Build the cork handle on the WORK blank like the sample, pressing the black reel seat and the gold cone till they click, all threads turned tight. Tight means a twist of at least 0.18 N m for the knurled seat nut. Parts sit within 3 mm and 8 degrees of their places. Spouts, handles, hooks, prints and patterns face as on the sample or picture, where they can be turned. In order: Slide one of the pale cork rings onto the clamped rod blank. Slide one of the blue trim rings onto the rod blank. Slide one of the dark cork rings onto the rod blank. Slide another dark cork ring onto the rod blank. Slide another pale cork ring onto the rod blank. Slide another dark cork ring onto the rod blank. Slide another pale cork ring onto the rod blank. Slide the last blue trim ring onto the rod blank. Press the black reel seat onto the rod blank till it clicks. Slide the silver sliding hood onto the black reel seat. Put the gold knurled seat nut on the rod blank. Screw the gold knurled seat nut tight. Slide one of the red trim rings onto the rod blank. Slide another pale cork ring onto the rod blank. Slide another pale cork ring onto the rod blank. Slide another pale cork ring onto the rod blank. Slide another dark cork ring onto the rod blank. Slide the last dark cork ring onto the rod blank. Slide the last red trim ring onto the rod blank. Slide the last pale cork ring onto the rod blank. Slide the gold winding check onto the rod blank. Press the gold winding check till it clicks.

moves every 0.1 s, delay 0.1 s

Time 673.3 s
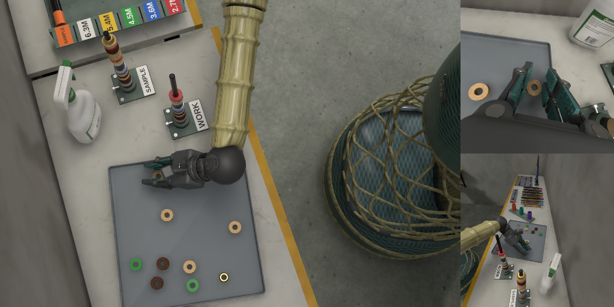C576 R467828321429570505508501600028e531757432

R501460505e501481509
R503453507
R504450509
R504448511
R505449514
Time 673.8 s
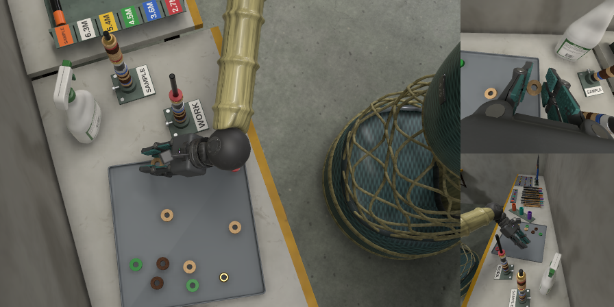C576 R469804325429570505508501600028e532745438

R505449515
R505450516
R507450517
R507451519e510477519
R507451520
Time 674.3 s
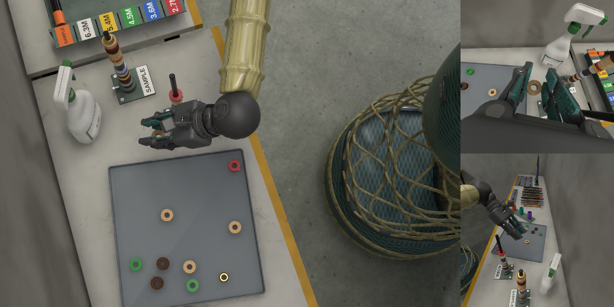C576 R472777333429570505508501600028e536729447

R507454522
R509456525
R511460528
R511471532
R511484531
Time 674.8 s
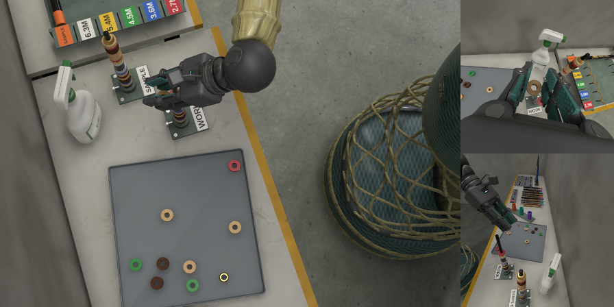C576 R477754347429570505508501600028e543717460

R509496525e512502524
R506502517
R503504508
hold
hold
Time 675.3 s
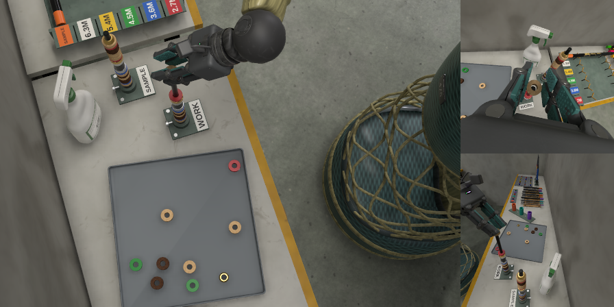C576 R480752357429570505508501600028e549716472

hold
R499503500
R499506500
R499508500
R500509500
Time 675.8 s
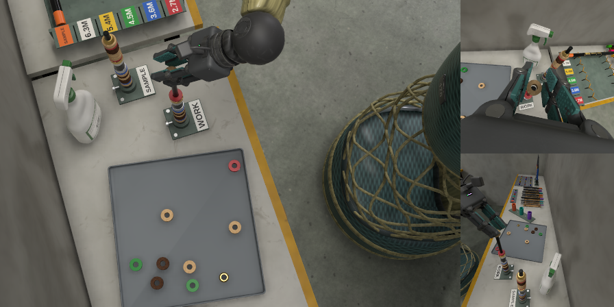C576 R480754357429570505508501600028e549717472

R500513500
R499521500
R498530500
R499538500e496521502
R499545500e495526501
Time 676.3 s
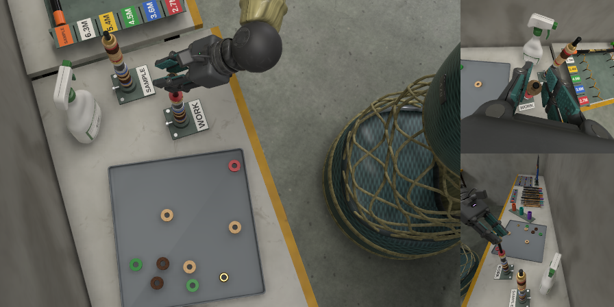C576 R480764357429570505508501600028e548721472

R499547500e495526500
R499537500
R499524500
R498515500
R498510500
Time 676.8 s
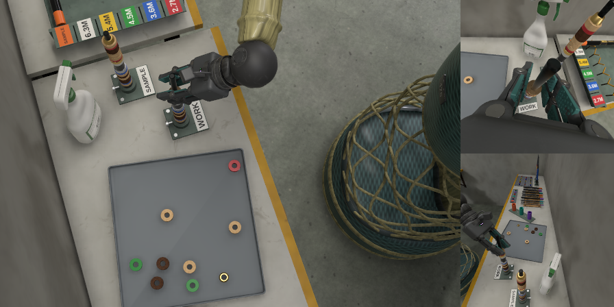C576 R480781357429570505508501600028e546731472

R497511500
R497512500
hold
R496513500
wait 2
R498506500
R500501500500500499516
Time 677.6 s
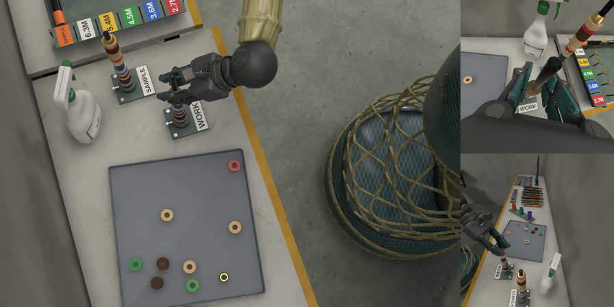C576 R480781357429570505508501600028e546732472

R500500500
hold
hold
hold
hold
R508502499
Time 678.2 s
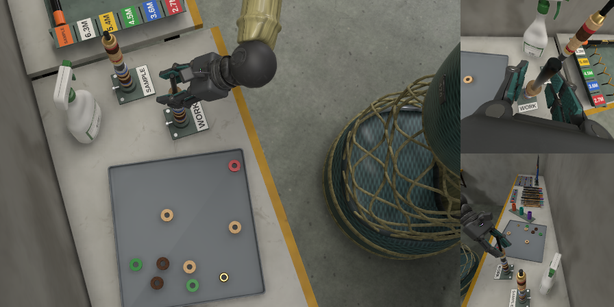C576 R479781358429571505508501600044e546731472

R517504498
R528506497
R534509495
R531512490e496507495
R523514483e491510487
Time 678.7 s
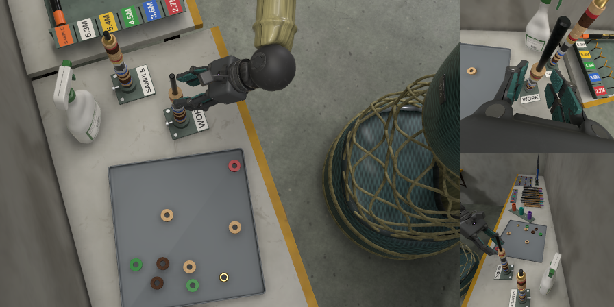C576 R490784356429571505508501600044e546732473

R510518471
R499521462
R490523456
R483521455
R480521455
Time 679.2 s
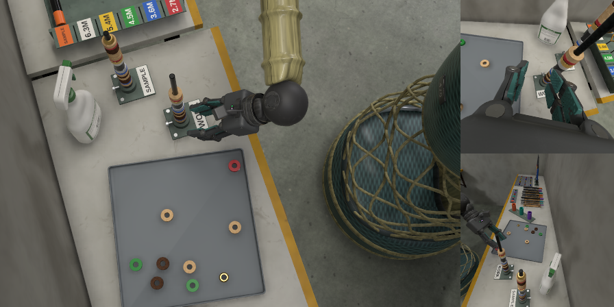C576 R494794340430571505508501600044e538737457

R479521455
R478522455e487519454
R478524456
R478526458
R478527460
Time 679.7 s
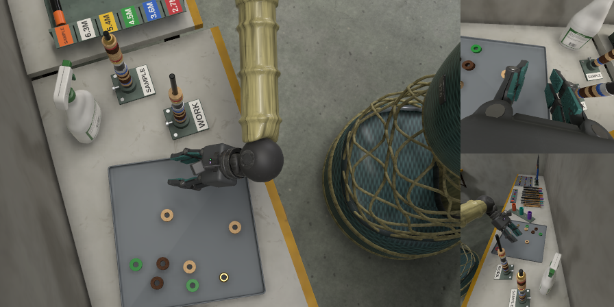C576 R483806316430571506509501600044e531746431

R479528464
R482528470
R487524482
R492517492
R496509498
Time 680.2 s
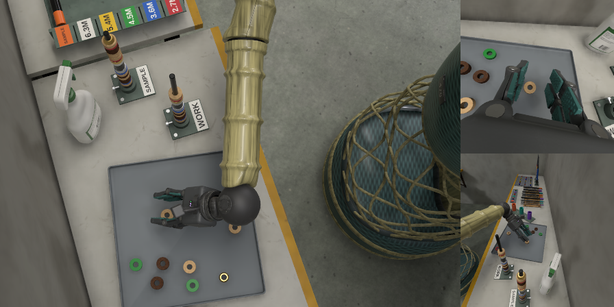C576 R474821298430571506509500600044e529755412

hold
hold
hold
R500506501
R500512500
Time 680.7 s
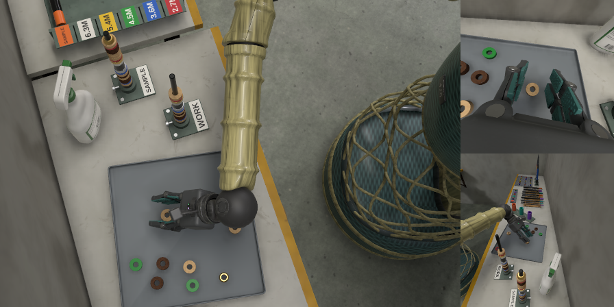C576 R473823298429571505508501600044e529757411

R500515500
R500513500
R500508500
R500503499
hold
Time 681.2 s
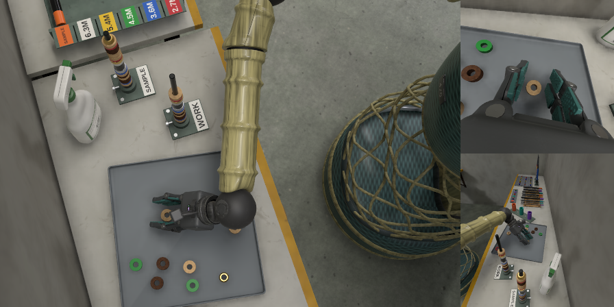C576 R473830298430571505508501600044e529760411

R501500500
hold
hold
R500500500500500500460
R500500500500500500460
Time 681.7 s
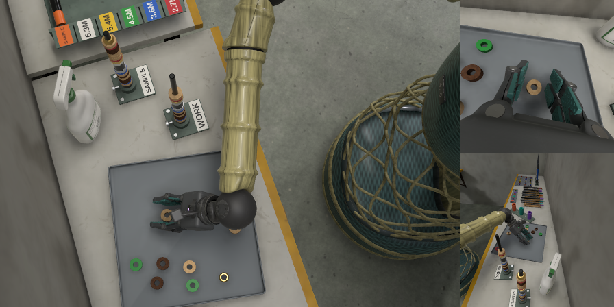C576 R473830298430571505508501600044e529760411

R500500500500500500460
R500500500500500500471
R500498500
R500492500
R500484501
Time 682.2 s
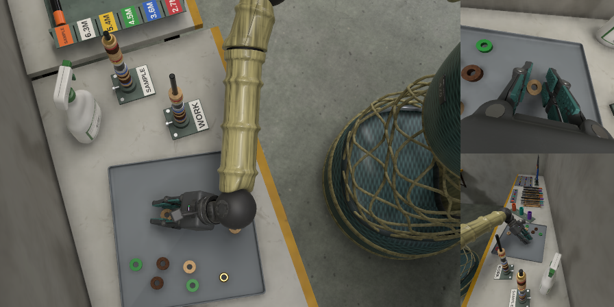C576 R473829298430571505508501600029e529760411

R501473504
R501463508
R502455513
R502452517
R503453521
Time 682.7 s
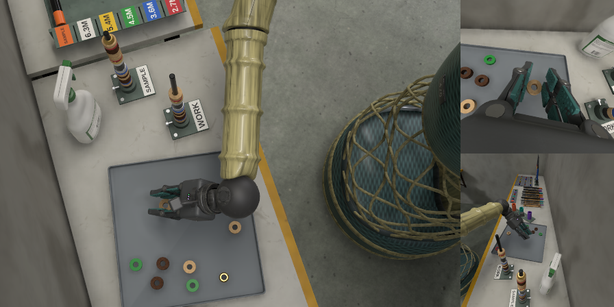C576 R473811302429571505508501600029e529750416

R503453523e504475527
R503454526e505476527
R503455527e506477527
R503456528
R504458529
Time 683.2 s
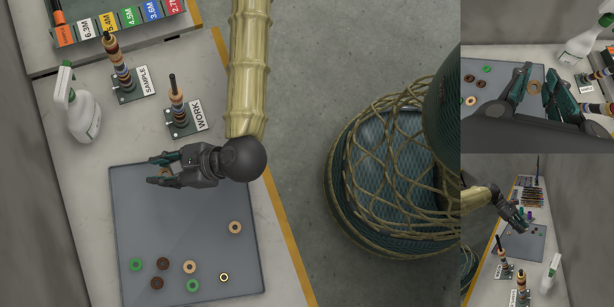C576 R475786316429571505508501600029e531736430

R504458530
R504458531
R504459533
R504462535
R505465538
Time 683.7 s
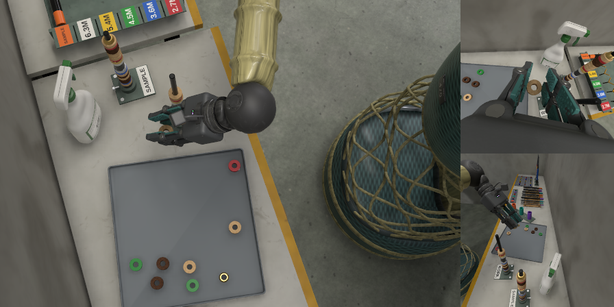C576 R477763333429571505508501600029e537724447

R505468539e517489536
R506478540
R505488538
R504497529
R502503519
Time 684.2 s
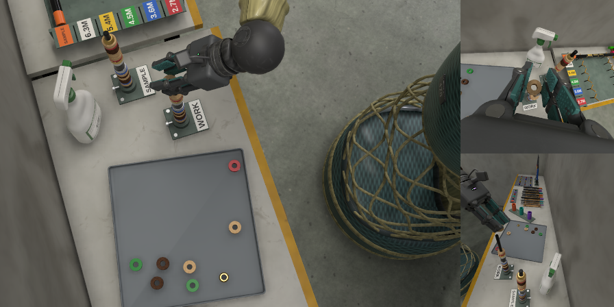C576 R480751354429571505508501600029e546718467

R500504509
hold
hold
hold
hold
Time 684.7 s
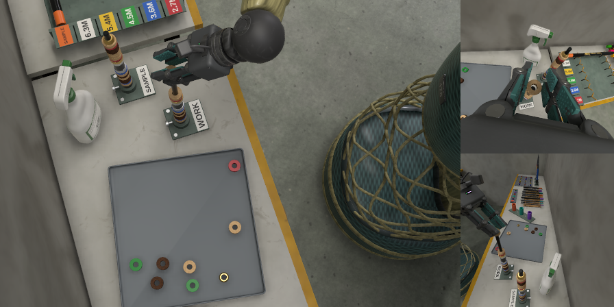C576 R480752357429571505508501600029e548719472

R500503500
R501506500
R500508500
R500509500
R500513499
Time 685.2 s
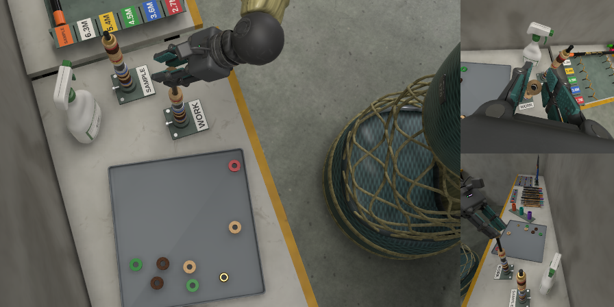C576 R480755358429571505508501600029e548720472

R499520499
R499529500e497518502
R499537500e496523501
R499540500
R499537500
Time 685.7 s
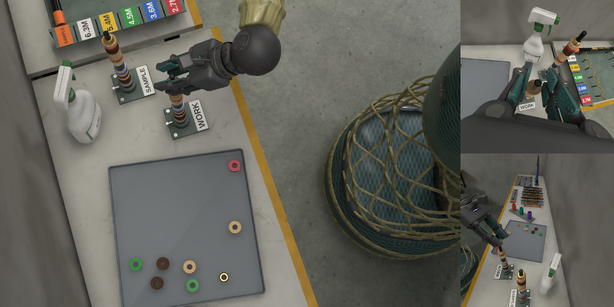C576 R480768357429571505508501600029e547727472

R499529500
R499521500
R499514500
R498510500
R497511500
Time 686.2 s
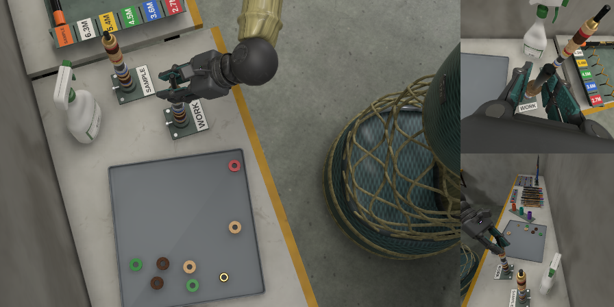C576 R480779357429570505508501600029e546733472

R497512500
R497513500
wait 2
R498506500
R500501500500500499515
R500500500
hold
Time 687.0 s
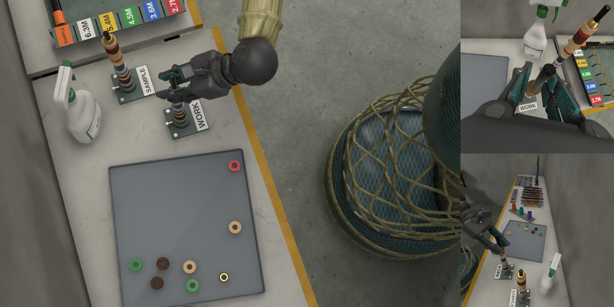C576 R480779357430571505508501600031e546732472

hold
R501499499
hold
hold
hold
R507502499
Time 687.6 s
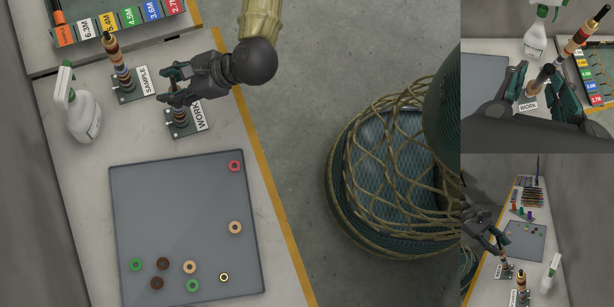C576 R480779357430571505508501600044e546732472

R516506498
R527510497e500507501
R534513495e499509500
R534516487e494508490
R529517476e488507480
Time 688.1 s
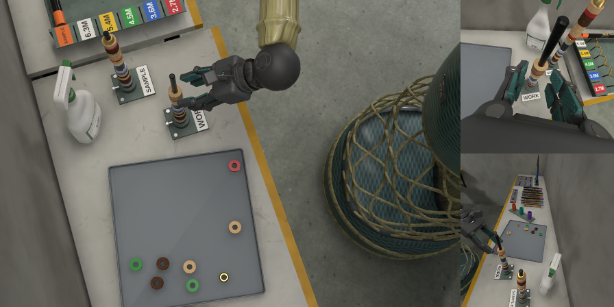C576 R492783356429571505508501600044e546735473

R524519464e481511465
R520521457501500500500
R516523453
R514523451
R512521450
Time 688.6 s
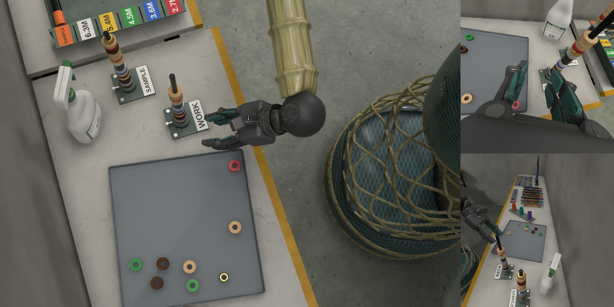C576 R504795335429570505508501600044e537740454

R512521451
R512523452
R511525452
R510526453
R509527454
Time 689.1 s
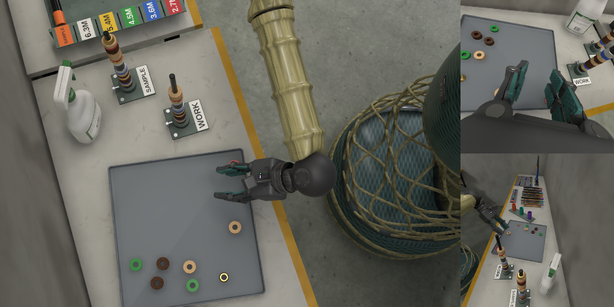C576 R510807308429571506509500600044e530748425

R508529459
R505529466
R502525479
R499519490
R499510498
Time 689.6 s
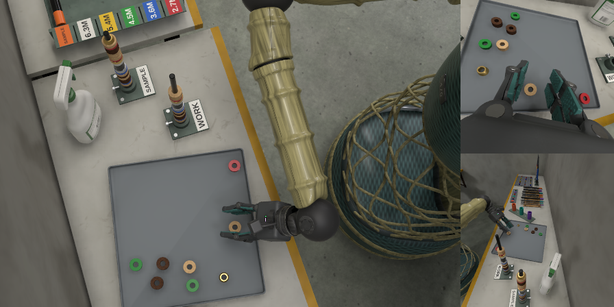C576 R514822291429571506509500600044e529758404

hold
hold
hold
R500506500
R500512500
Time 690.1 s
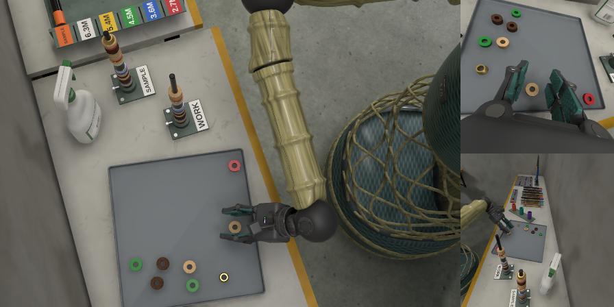C576 R513824291429570505508501600044e529759403

R500515500
R500513500
R500508499
R500504499
R500501500
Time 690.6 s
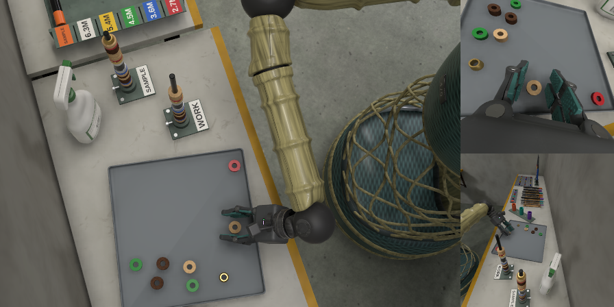C576 R513830290429571505508501600044e530763403

hold
hold
hold
R500500500500500500460
R500500500500500500460
R500500500500500500461
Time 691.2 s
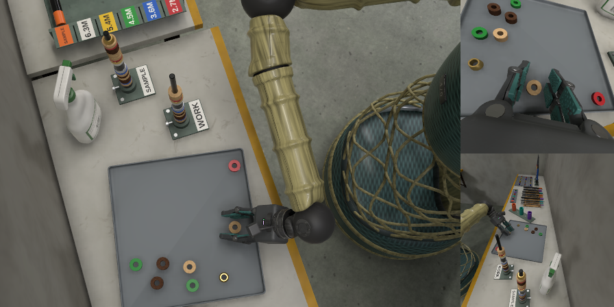C576 R513830291429571505508501600030e530763403

hold
R500495500
R500488501
R499476504
R496463508
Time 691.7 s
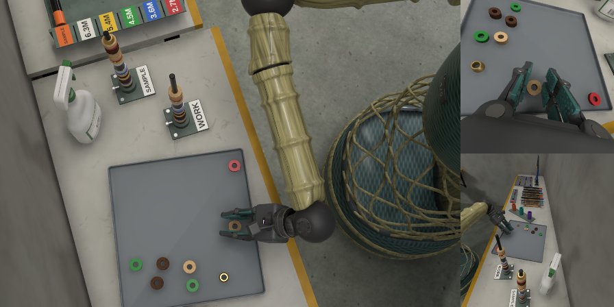C576 R513826291429571505508501600029e530762403

R493455514
R490452520
R489452525
R487452527
R486454529e504476534
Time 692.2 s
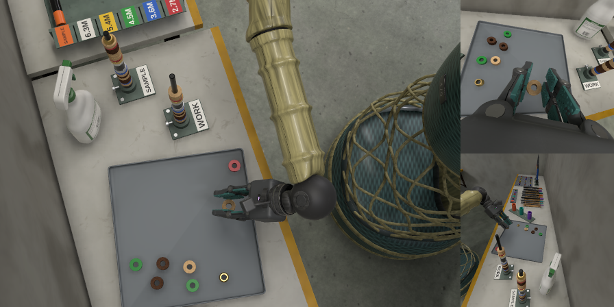C576 R508802301429571505508501600029e529748414

R484456531e505479536
R484457532
R483457533
R484461534
R483460536
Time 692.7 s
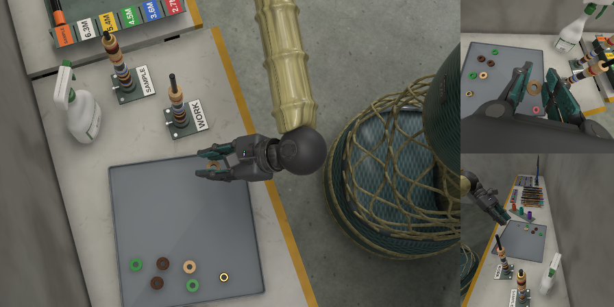C576 R500778318429571505508501600029e532735433

R482460536
R482462537
R481465539
R480468541e517490538
R479473542e517496536
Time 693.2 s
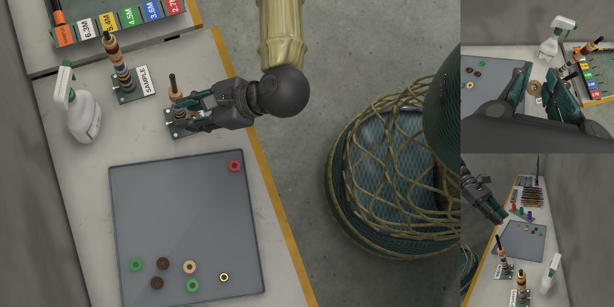C576 R489758339429571505508501600029e539724454

R480483542
R483491536
R488499525
R493504514
hold
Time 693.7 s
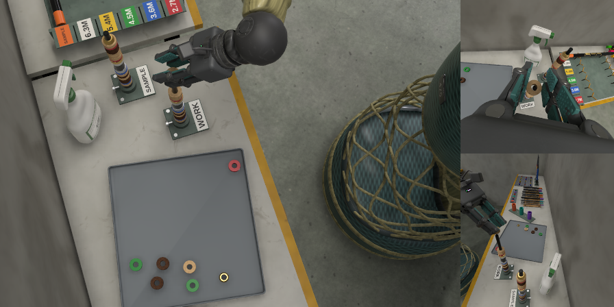C576 R480752357429571505508501600029e547723470

hold
hold
hold
R499503500
R499506500
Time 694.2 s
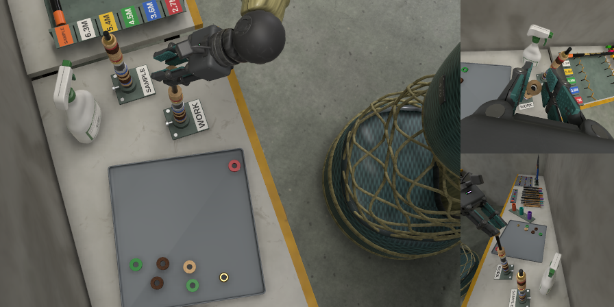C576 R480752357429571505508501600029e547724471

R500508500
R500509500
R500513500
R499519500
R498530500e498518503
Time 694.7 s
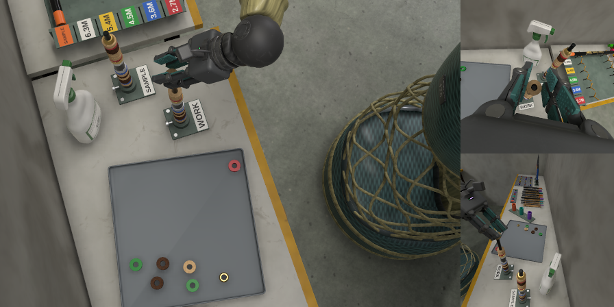C576 R480757357429570505508501600029e547726472

R499536500e497522501
R499535500
R499528500
R499522500
R499518500
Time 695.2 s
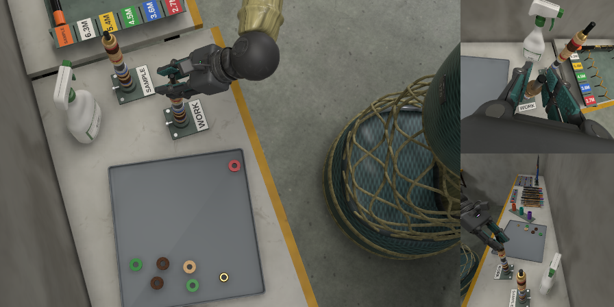C576 R480773357429571505508501600029e546734472

R498514500
R498511500
R497511500
R496512500
R496513500
hold
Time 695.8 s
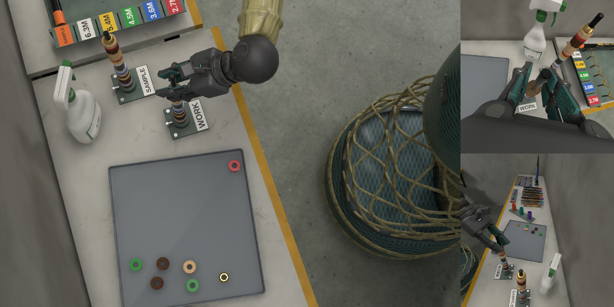C576 R480776357429570505508501600029e546736472

hold
R498507500
R500501500500500500515
R500500500
hold
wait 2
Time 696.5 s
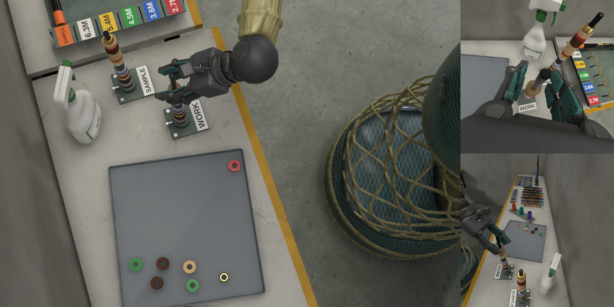C576 R480776358429570505508501600044e546736473

hold
R508502499
R517504498
R528507497e501505503
R535509495e500507502
R532512488500499499500
